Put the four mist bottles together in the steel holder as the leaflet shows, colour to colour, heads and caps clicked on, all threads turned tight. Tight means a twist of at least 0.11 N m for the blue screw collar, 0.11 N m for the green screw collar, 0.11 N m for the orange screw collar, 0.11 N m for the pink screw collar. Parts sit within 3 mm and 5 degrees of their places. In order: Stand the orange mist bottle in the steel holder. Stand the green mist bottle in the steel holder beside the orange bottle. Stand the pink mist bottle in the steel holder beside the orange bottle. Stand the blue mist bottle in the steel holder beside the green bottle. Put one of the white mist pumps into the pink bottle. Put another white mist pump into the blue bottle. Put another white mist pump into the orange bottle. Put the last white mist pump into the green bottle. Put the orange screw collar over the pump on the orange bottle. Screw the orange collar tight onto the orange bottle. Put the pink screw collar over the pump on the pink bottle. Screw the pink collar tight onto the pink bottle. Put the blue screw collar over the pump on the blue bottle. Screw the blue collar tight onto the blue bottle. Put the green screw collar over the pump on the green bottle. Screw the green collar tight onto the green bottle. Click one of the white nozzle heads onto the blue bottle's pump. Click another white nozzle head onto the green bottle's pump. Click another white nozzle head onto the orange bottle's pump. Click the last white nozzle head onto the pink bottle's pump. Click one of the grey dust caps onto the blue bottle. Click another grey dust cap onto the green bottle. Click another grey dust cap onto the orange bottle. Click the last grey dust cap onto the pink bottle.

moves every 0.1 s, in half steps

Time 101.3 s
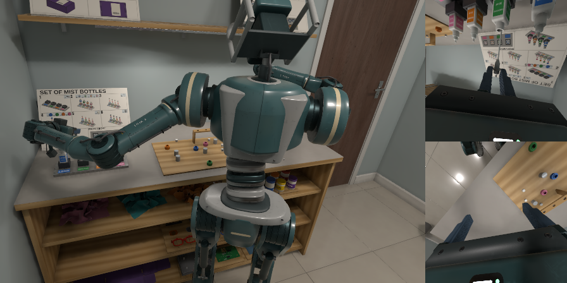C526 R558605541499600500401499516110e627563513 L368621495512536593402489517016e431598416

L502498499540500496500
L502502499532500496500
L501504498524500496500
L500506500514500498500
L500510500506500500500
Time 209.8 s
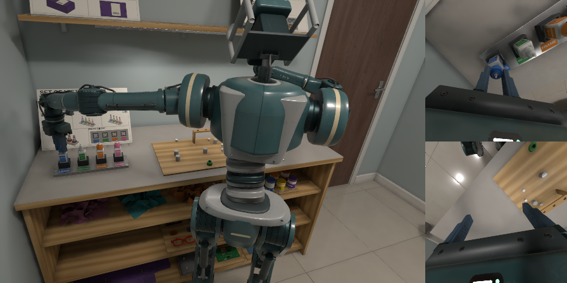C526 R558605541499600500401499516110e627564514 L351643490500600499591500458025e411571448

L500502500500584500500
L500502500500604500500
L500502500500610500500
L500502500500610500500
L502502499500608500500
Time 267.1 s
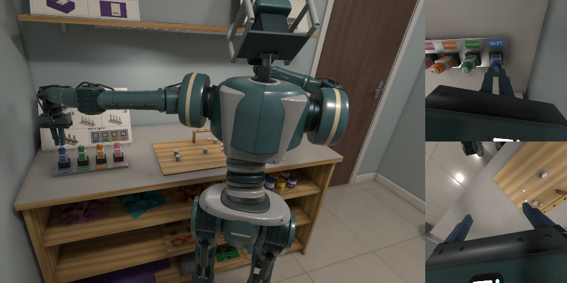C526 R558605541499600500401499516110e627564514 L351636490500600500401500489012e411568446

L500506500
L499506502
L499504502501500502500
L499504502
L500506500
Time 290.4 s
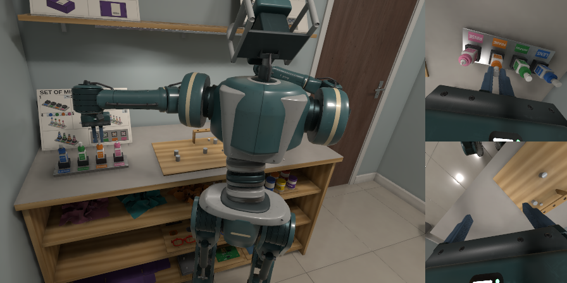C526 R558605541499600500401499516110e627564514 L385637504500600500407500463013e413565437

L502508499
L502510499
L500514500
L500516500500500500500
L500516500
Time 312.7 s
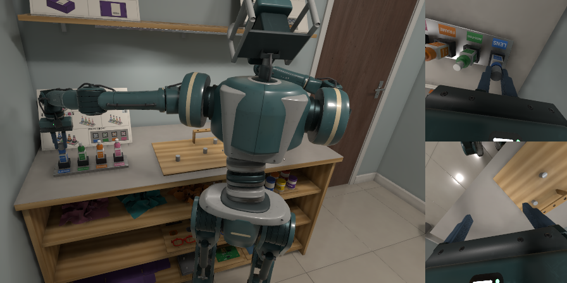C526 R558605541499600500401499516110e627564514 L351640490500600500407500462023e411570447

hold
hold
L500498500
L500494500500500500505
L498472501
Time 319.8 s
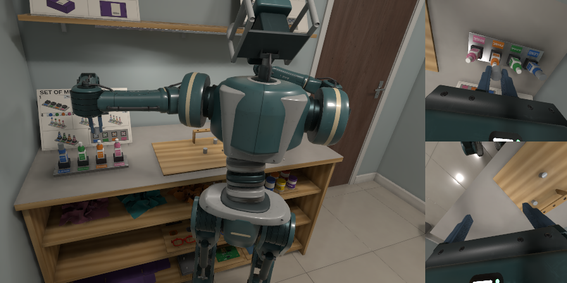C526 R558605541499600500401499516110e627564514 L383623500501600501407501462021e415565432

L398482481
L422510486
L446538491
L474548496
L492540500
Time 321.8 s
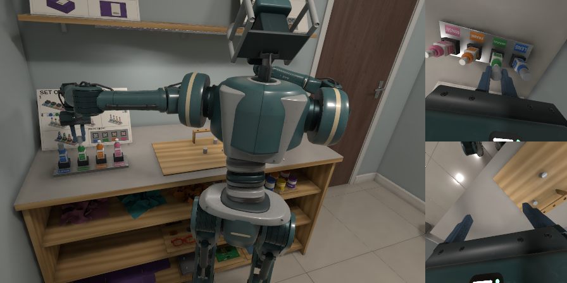C526 R558605541499600500401499516110e627564514 L368634497500600501407500462021e413566437

L500512500
L500512500
L502512499
L502510499
L502508499
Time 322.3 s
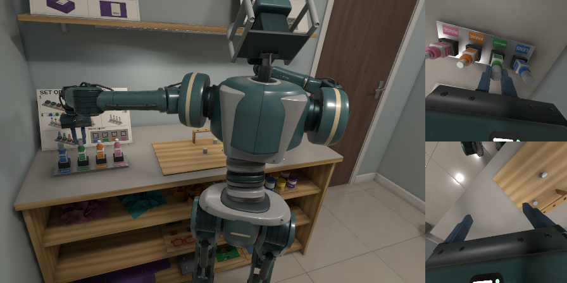C526 R558605541499600500401499516110e627564514 L368637497500600501407500462021e413566438

L500506500
L500506500
L498506501
L498504501
L499504502
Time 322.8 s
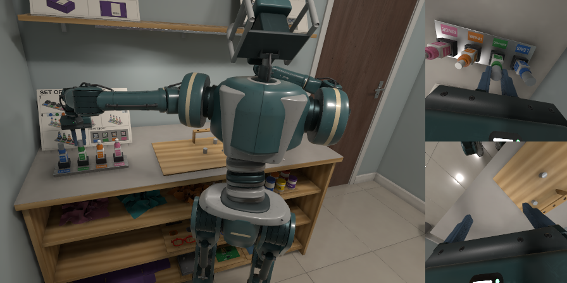C526 R558605541499600500401499516110e627564514 L368639497500600501407500462021e413567438

L498506501
L500506500
L502506499
L502506499
L499508498e500508500
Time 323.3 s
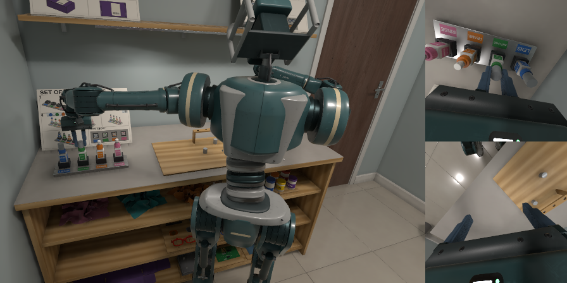C526 R558605541499600500401499516110e627564514 L368640497500600501407500462021e413567439

L500512500e500510500
L500512500
L500512500
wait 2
L500508500
L500504500500500500514
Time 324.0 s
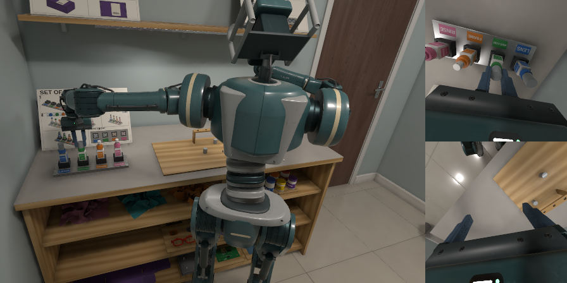C526 R558605541499600500401499517110e627564514 L368640497500600501407500462021e413568439

hold
L500500500
hold
L500494500500500500504
L501472502
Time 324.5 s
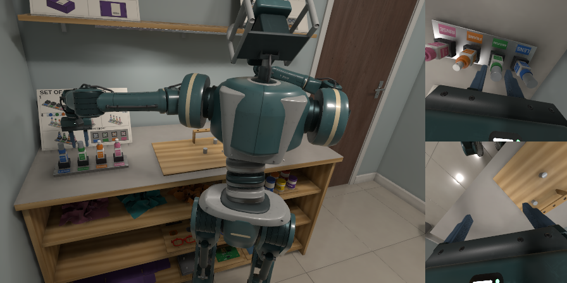C526 R558605541499600500401499516110e627564514 L368640497500600501407500462039e413568438

L507446502
L534436510500492500500
L563444521500486500500
L595472531500482500500
L616500540499480498500e503500489
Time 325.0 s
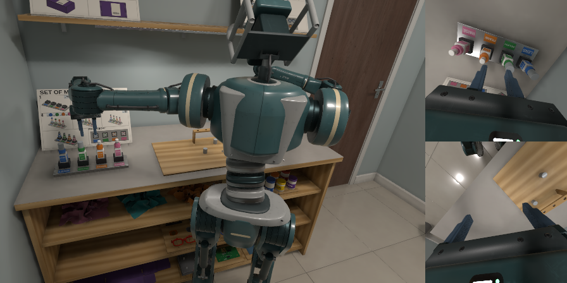C526 R558605541499600500401499516110e627564514 L380627501499600501411500454039e414564434

L627514543499480498500e499506502
L628518545499480498500e495504514
L629520542499480498500e492500525
L627520543499480498500e488502542
L629520542499480498500e487504553
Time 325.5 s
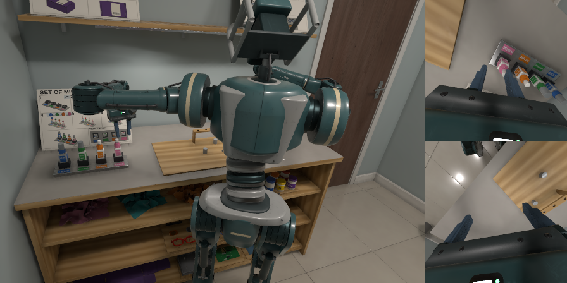C526 R558605541499600500401499516110e627564514 L413632513499600501421500439039e413565438

L627520543499480498500e485508568
L627520543499478498500
L625518543499478498500
L627520541499480498500
L627518543500480500500
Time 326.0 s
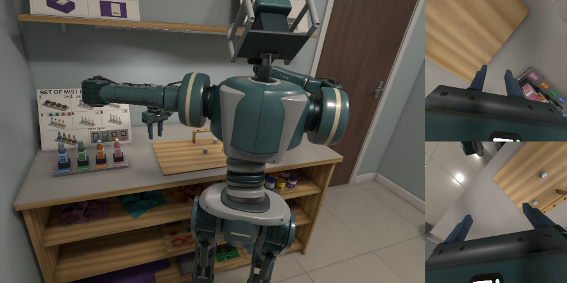C526 R558605541499600500401499517110e627564514 L447637525500600500433500425039e410566461

L625518543500478500500
L627518543501478498500
L625518543501480498500
L623518542499480498500
L616516540500480500500e566512617
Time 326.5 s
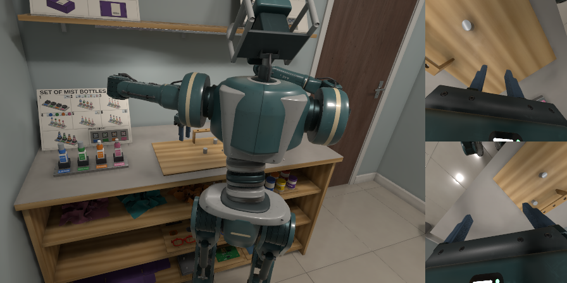C526 R558605541499600500401499516110e627564514 L480642537500600500448500414039e419571496

L607516536500482500500
L591516532502484499500
L575522526499488498500
L548526516499492498500
L525530508499494498500
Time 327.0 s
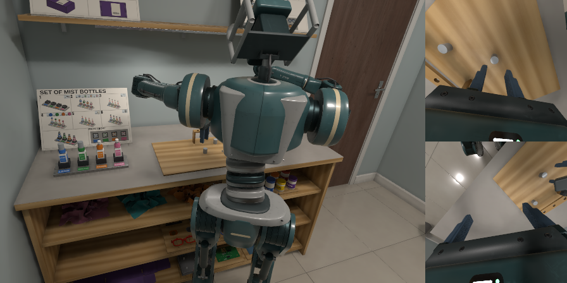C526 R558605541499600500401499517110e627564514 L502647545500600499460499409039e435574515

L509522504
L504512501502498499500
L502504499
hold
hold
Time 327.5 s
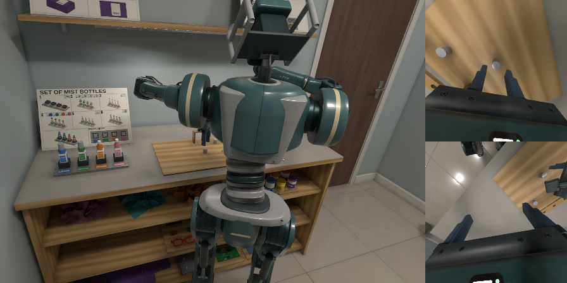C526 R558605541499600500401499516110e627564514 L503650545500600500461500408039e436576516

hold
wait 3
L501518502
L501536502
L500546500
L500546500500500500494
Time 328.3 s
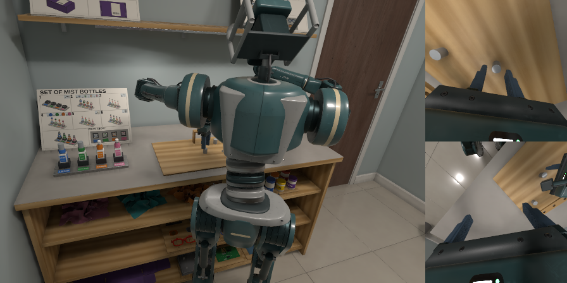C526 R558605541499600500401499517110e627564514 L503656545500600500461500408039e437579517

L500538500
L500528500
L500516500
hold
hold
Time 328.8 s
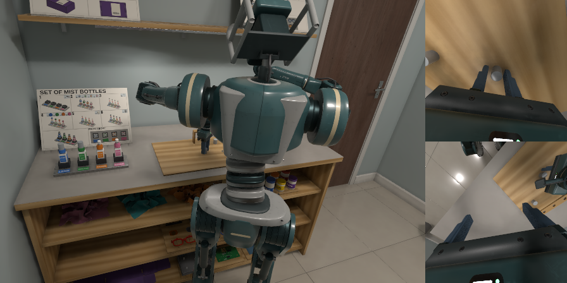C526 R558605541499600500401499517110e627564514 L503663545500600500461500408033e438582517

L500498500500500500467
hold
hold
hold
hold
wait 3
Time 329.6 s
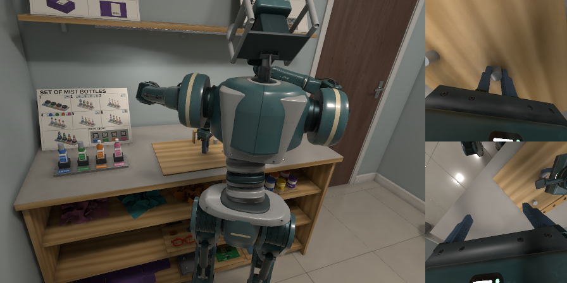C526 R558605541499600500401499516110e627564514 L503662545500600500461500408021e438581517

L484484494500502500500
L466466488500506500500e467470478
L439458479500512500500
L416464471500516500500
L396466465498518501500
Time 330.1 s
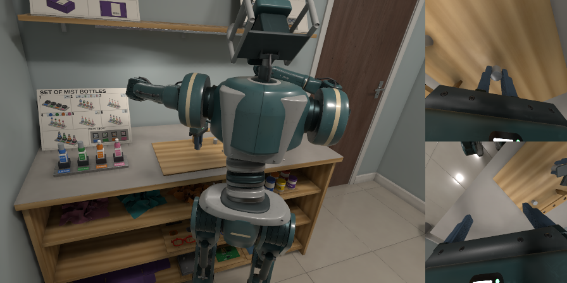C526 R558605541499600500401499517110e627564514 L491655541500600500454500411021e428575508

L385464464500520500500
L384464460500522500500
L384464460499522502500
L382462461499524502500
L380462461500524500500
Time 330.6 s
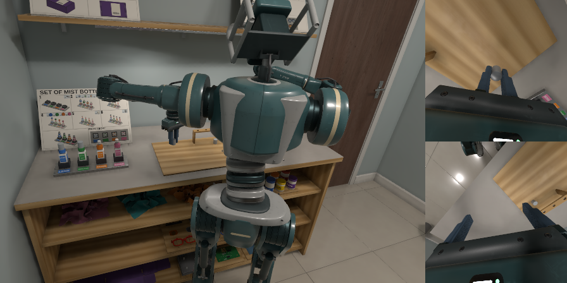C526 R558605541499600500401499516110e627564514 L460645530500600500438500422021e412568477

L380464461500522500500
L383464463499522502500e490488393
L382464461499522502500e501496401
L380462461500522500500
L382464461500524500500
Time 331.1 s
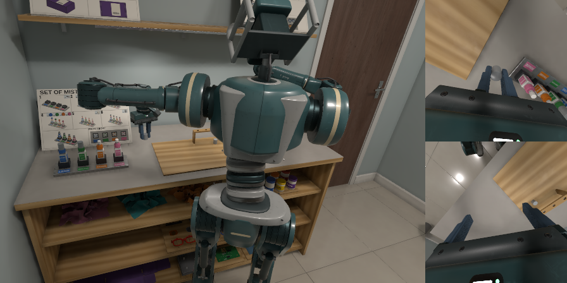C526 R558605541499600500401499517110e627564514 L429635519501600500423501436021e411565448

L383464463499524502500
L381464463499522502500e511498454
L385464462500522500500e510502460
L389468463500522500500e507504473
L401476468501520502500
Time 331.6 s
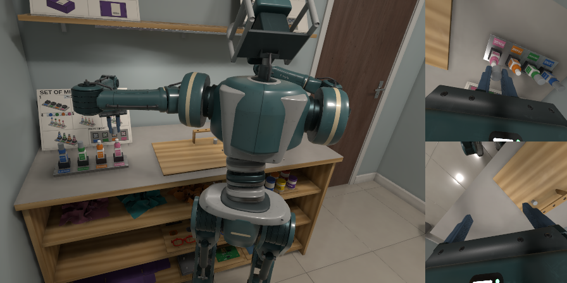C526 R558605541499600500401499516110e627564514 L399626509501600500412501452021e414565435

L417496474499516502500
L437516481499514502500
L464530491501510502500
L489534497500506500500
L500526500
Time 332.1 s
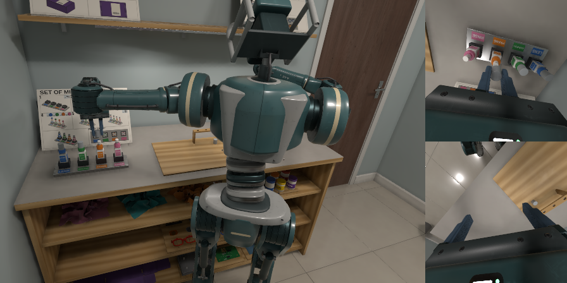C526 R558605541499600500401499516110e627564514 L385630504500600500407500462021e414565435

L501516502
L500506500
hold
hold
hold
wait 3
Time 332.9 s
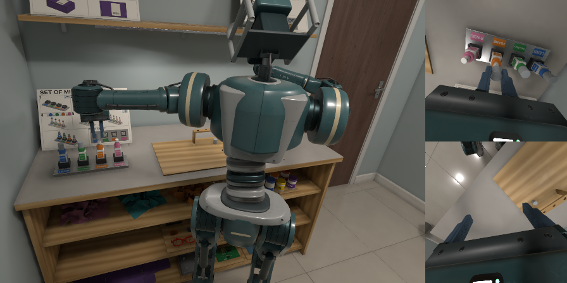C526 R558605541499600500401499516110e627564514 L385632504500600499407500463021e413565436

L500502500501500502500
L502506499
L502510499501500502500
L500512500
L500512500
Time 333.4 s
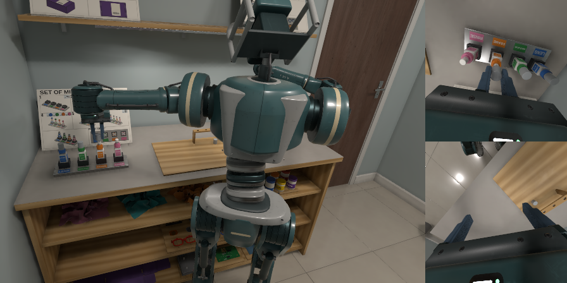C526 R558605541499600500401499516110e627564514 L385634504499600500407499462021e414565436

L500512500
L500512500
L500512500
L502512499
L501510498
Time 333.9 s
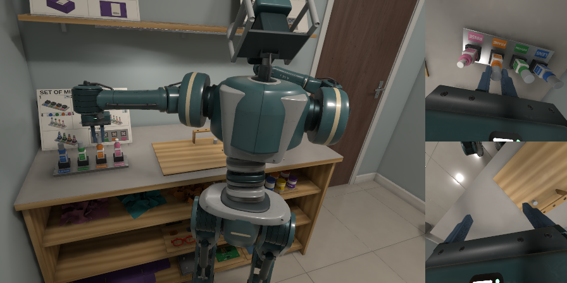C526 R558605541499600500401499516110e627564514 L385637504499600500407499463021e413565436

L500508500
L500506500
L500506500
L500506500
L499506502
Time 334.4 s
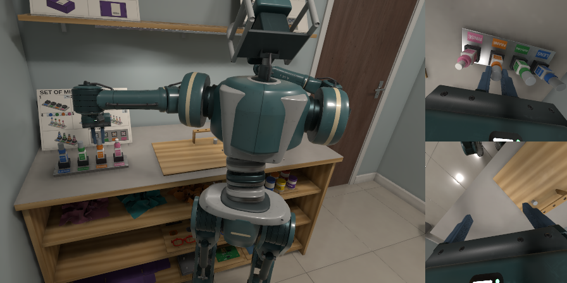C526 R558605541499600500401499516110e627564514 L385639504499600500407499463021e413565436

L499504502
L499504502
L500506500
L502506499
L502506499
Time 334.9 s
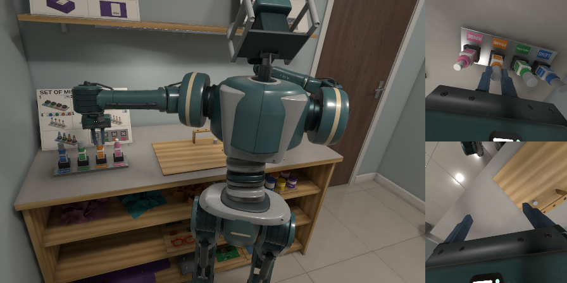C526 R558605541499600500401499516110e627564514 L385640504499600500407499463021e413565437

L500508500e499508498
L500512500
hold
L500510500
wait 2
L500508500
L500506500500500500514
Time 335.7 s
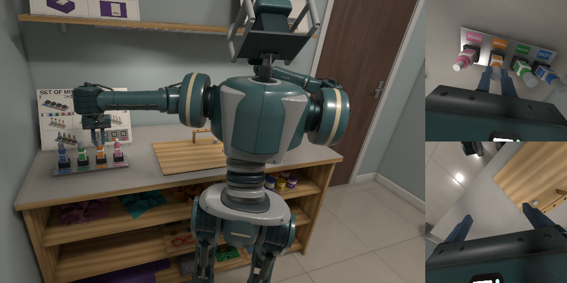C526 R558605541499600500401499517110e627564514 L385640504499600500407499463021e413566437

L500504500
hold
hold
L500494500500500500504
L500472500
